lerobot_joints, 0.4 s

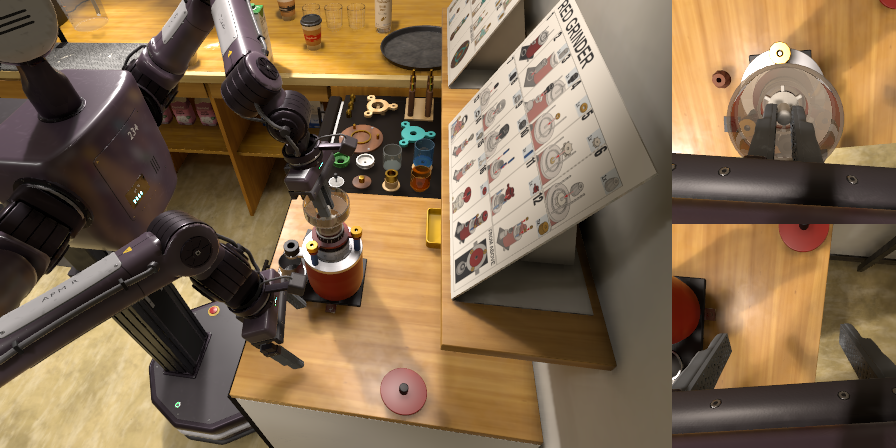R joints 128 61 -118 121 -71 1 -41, 493 -239 196, 37 7 -93, 17 -99 -1, 100. L joints 134 10 -117 94 -65 30 -16, 509 -3 261, 21 -4 -98, -18 -98 0, 12. Torso joints 770. Base. Camera 659 -541 856, -16 63 -76, 98 16 -7
{"right_j1.pos": 127.7, "right_j2.pos": 60.9, "right_j3.pos": -117.7, "right_j4.pos": 121.0, "right_j5.pos": -71.0, "right_j6.pos": 1.5, "right_j7.pos": -40.7, "right_grip.pos": 91, "left_j1.pos": 134.3, "left_j2.pos": 9.6, "left_j3.pos": -116.5, "left_j4.pos": 93.9, "left_j5.pos": -64.8, "left_j6.pos": 30.4, "left_j7.pos": -15.9, "left_grip.pos": 11, "t1.pos": 770.5, "forward.pos": 0.0, "left.pos": 0.0, "turn_left.pos": 0.0}

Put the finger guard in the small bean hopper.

{"right_j1.pos": 127.7, "right_j2.pos": 60.9, "right_j3.pos": -117.7, "right_j4.pos": 121.0, "right_j5.pos": -71.0, "right_j6.pos": 1.5, "right_j7.pos": -40.7, "right_grip.pos": 91, "left_j1.pos": 134.2, "left_j2.pos": 9.4, "left_j3.pos": -116.6, "left_j4.pos": 93.8, "left_j5.pos": -64.8, "left_j6.pos": 30.5, "left_j7.pos": -16.0, "left_grip.pos": 20, "t1.pos": 770.4, "forward.pos": 0.0, "left.pos": -0.1, "turn_left.pos": 0.0}
